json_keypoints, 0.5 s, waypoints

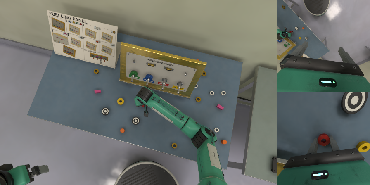R 611 -251 15, -1 -1 -100, 17 99 -1, 40. L 441 238 634, 0 0 -100, 0 100 0, 110. Base. Camera 371 -102 1324, 24 -11 -97, -42 -91 0
{"right": {"points": [611.9, -250.1, 135.3, 605.4, -280.8, 15.7, 615.6, -222.0, 14.9]}, "left": {"points": [441.7, 238.6, 753.6, 441.3, 303.5, 633.5, 441.4, 173.5, 633.7]}, "base": [0.0, 0.0, 0.000]}

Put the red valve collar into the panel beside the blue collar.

{"right": {"points": [602.3, -246.0, 176.2, 604.8, -278.7, 58.1, 615.5, -230.2, 55.4]}, "left": {"points": [441.5, 238.6, 753.6, 441.2, 303.4, 633.5, 441.4, 173.4, 633.7]}, "base": [0.2, 0.5, 0.001]}
